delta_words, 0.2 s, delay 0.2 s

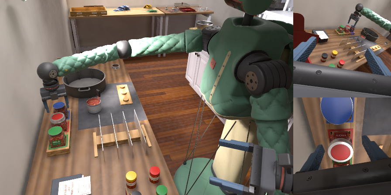R -445 642 850, 0 100 0, 90 0 43, 85. L 198 425 349, -88 18 45, 43 -14 89, 110. Base. Camera 784, 1 56 83, 100 -2 0

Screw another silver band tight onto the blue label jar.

R left 12 up 8 away 102 ccw 18 open 7 L up 1 away 1 tipaway 0 B500500501
